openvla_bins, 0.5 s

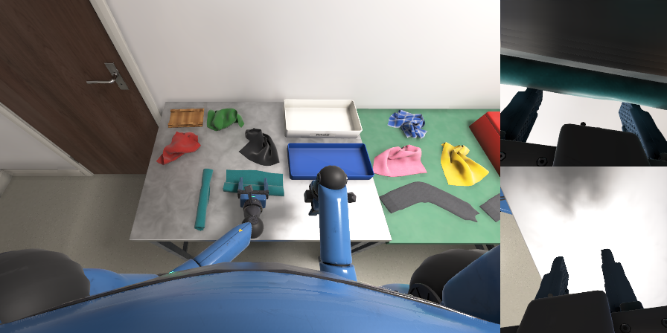R 225 145 807, 0 50 87, 2 -87 50, 40. L 13 64 920, 2 -62 79, -100 -2 1, 88. Base. Head 0 60. Camera 865, 0 -50 -87

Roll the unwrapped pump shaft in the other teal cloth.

128 128 128 128 128 128 107 128 123 133 128 128 128 239 128 128 128 128 128
